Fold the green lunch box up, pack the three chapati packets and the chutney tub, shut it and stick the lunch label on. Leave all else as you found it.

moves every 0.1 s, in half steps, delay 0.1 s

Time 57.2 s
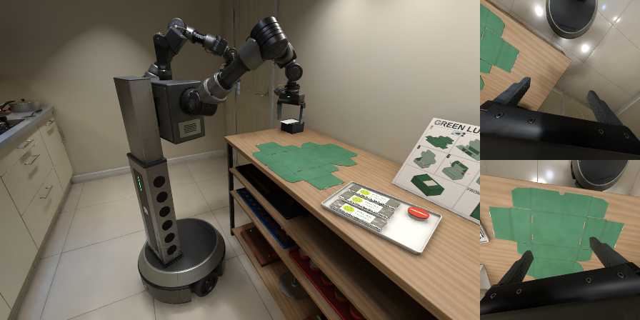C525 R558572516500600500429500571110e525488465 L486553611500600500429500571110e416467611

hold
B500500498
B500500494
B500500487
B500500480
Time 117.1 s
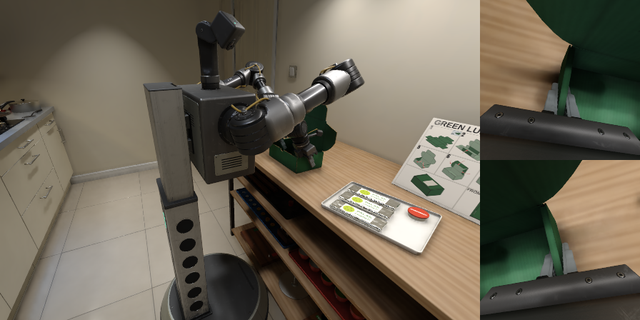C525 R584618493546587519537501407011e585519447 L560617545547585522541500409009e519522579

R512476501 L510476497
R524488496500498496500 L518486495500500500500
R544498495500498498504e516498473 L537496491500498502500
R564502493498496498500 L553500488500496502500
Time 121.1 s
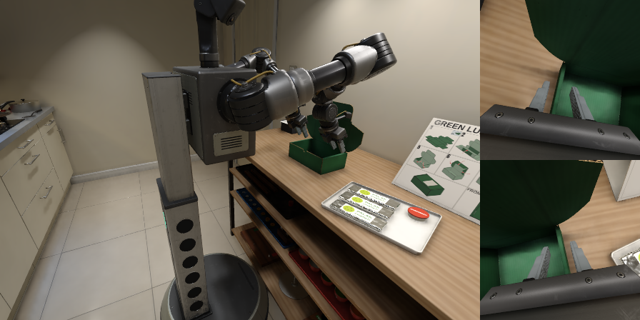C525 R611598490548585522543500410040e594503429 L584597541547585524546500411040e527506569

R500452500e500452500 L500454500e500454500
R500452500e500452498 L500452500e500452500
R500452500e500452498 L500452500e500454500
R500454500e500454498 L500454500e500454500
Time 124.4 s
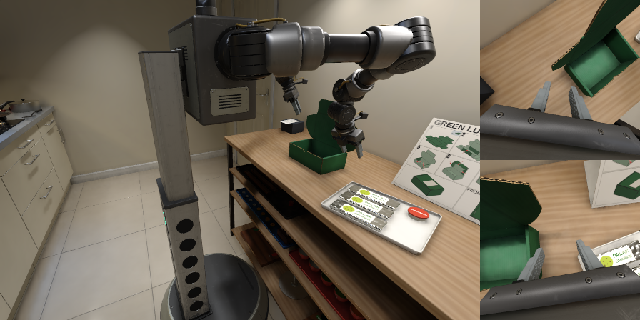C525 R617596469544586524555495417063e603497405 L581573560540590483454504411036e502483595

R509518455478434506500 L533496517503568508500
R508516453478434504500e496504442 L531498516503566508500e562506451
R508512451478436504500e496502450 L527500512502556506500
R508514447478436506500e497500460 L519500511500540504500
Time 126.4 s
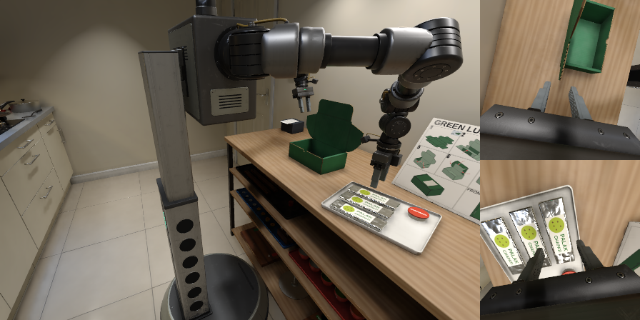C525 R624607430500600500576500565063e602500387 L591572565516593466410500457036e518484582

hold
hold
R498498500
hold
hold
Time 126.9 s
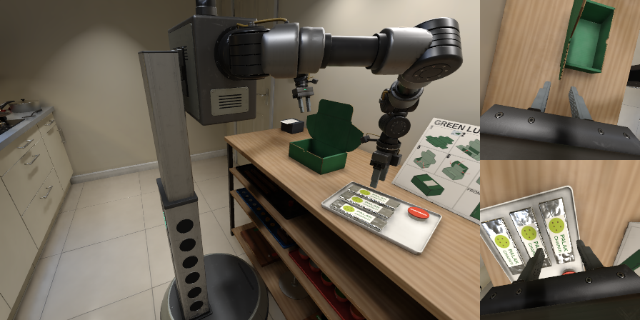C525 R624607430500600500576500565063e602500387 L591572565516593466410500457036e518484582

R500500500
hold
R500522500
R496558502498498500500
R496578502
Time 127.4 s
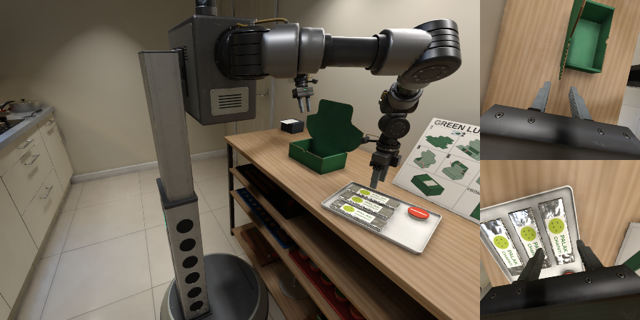C525 R624609430500600500576500565063e602500387 L591572565516593466410500457036e518484582

R496568502
R500542500
hold
hold
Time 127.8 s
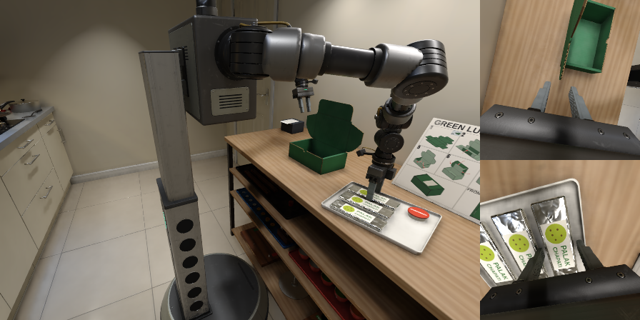C525 R623621431500600499576501566063e602510391 L591572565516593466410500457036e518484582

hold
hold
R500506500
R500510500500500500497
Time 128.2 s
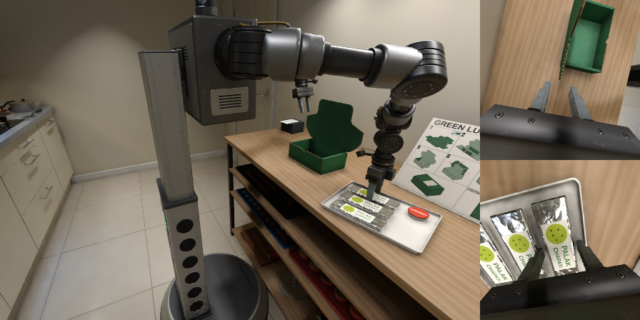C525 R623621431500600500576500566063e602509391 L591572565516593466410500457036e518484582

R500510500500500500496
hold
hold
R500500500500500500497
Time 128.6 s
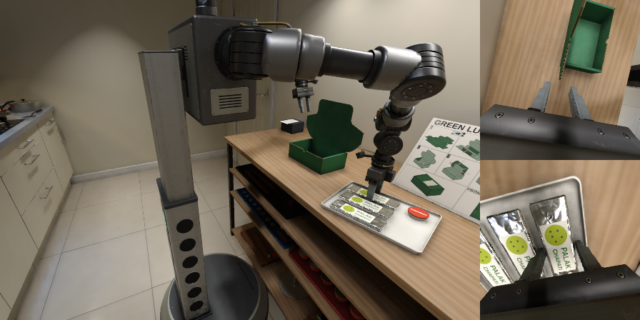C525 R623623431500600500576500566059e602511391 L591572565516593466410500457036e518484582

hold
R500500500500500500497
hold
R500496500
R500484500
R500466500
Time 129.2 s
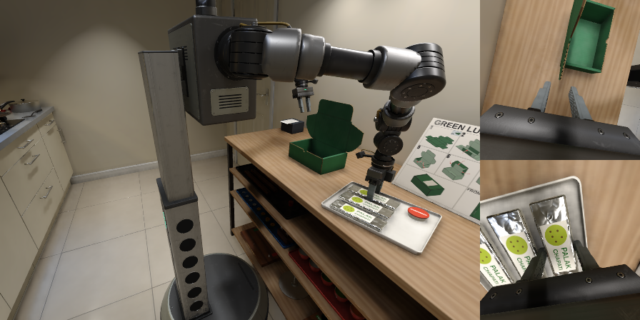C525 R623623431500600500576500566055e602511391 L591572565516593466410500457036e518484582

R500438500
R498420500
R498436500
hold
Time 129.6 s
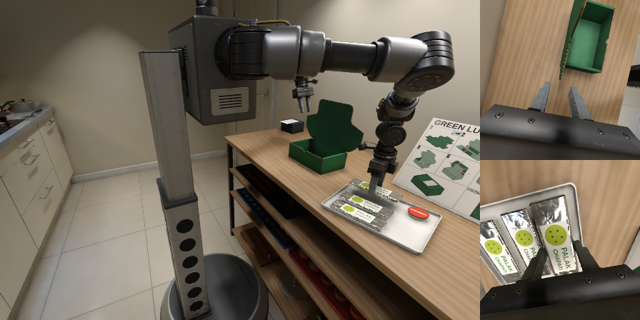C525 R624613431500600500576500566055e602503388 L591572565516593466410500457036e518484582

hold
hold
hold
hold
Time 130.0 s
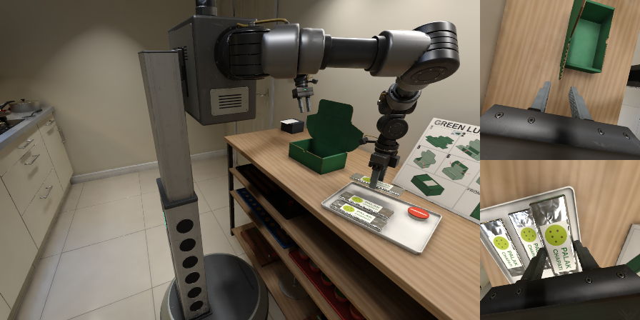C525 R623609431500600500576500566055e602501388 L591572565516593466410500457036e518484582

hold
hold
hold
hold
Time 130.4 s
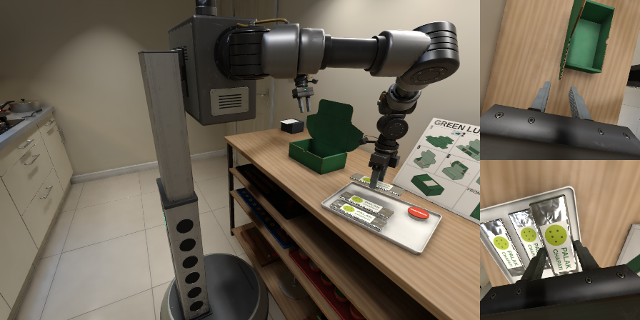C525 R623609431500600500576500566055e602501388 L591572565516593466410500457036e518484582

R485476541500506500500
R468452583500512500500
R459438612500516500500
R455442616500516500500
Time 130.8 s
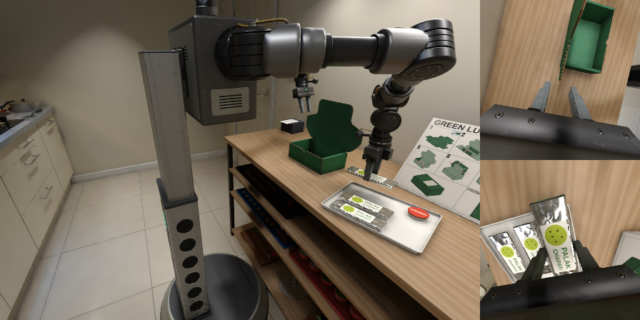C525 R619602443500600500580500560055e603498395 L591572565516593466410500457036e518484582

R455458618500516500500e497480592
R455476620500514500500e492488605
R455490622500516500500
R453498622500516500500
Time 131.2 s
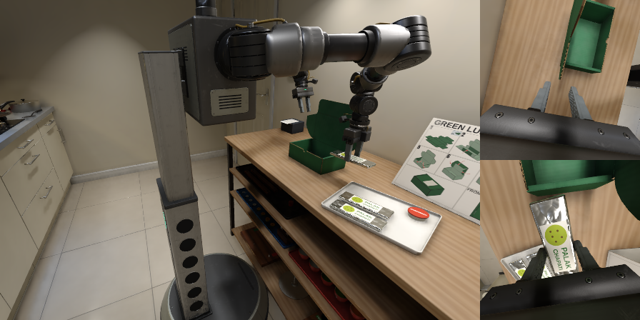C525 R611596464500600500585500553055e602495409 L591572565516593466410500457036e518484582

R451502624500514500500
R452502626500512500500
R453502624500508500500
R453504622
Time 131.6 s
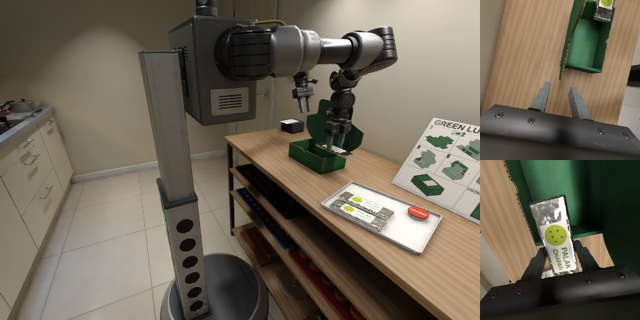C525 R602597488500600499590501544055e597498432 L591572565516593466410500457036e518484582

R455514618
R458530610502500500500
R472568574
R487600535
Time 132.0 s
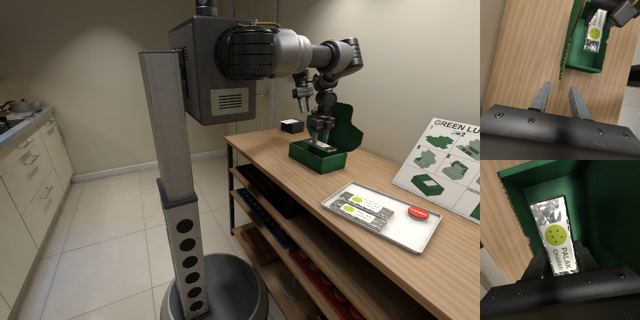C525 R593603512499600499590501544055e582506458 L590572565516593466410500457036e518484582

R498604506
R504582498
R504556496
R500536498
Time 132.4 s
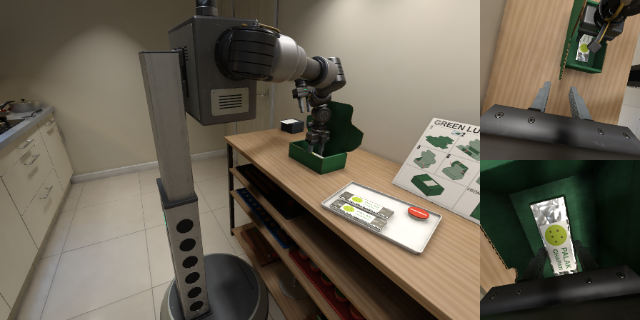C525 R593620512499600500590501544055e576519462 L591572565516593466410500457036e518484582

R498520500
R500512500500500500508
hold
hold
